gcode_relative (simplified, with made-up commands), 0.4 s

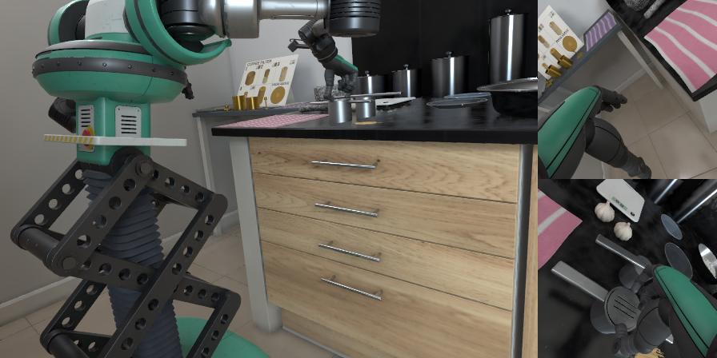R 600 -161 880, 0 -1 -100, 99 -11 0, 34, tips 16 14 109, 16 80 109, 6 45 65, -10 42 57, -21 41 52. L 431 417 937, 0 0 -100, -100 0 0, 96, tips 15 12 123, 21 -106 124, 4 -106 125, -13 -107 122, -28 -104 102. Base. Camera -387 -826 955, 68 69 -24, 69 -72 -11

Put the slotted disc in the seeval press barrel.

T1 G91 G1 X-0.8 Y0.1 Z2.5 A0.0 B0.0 C0.0 S37.1
T1 M100 (thumb) -1.1 -7.0 4.2
T1 M100 (index) -2.0 7.1 5.2
